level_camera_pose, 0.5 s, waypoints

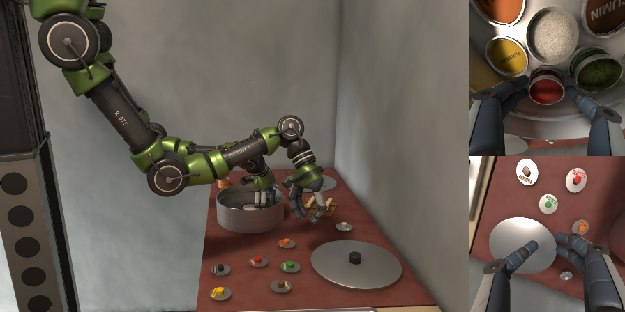R 183 495 1000, 1 100 1, -60 0 80, 27, tips 0 -23 145, 12 22 147, -12 21 147. L 98 607 1274, 16 98 -8, 43 0 90, 57, tips 0 38 145, 12 -36 147, -12 -37 147. Base. Camera 1448, -1 30 95, 100 3 0
R546624500501600501440500580027t500500500i500500500m500500500 L525652568516598492543500590057t500500500i500500500m500500500 B500500500

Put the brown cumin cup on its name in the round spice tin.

L524639571516598493542499591065t500504500i500496500m500496500
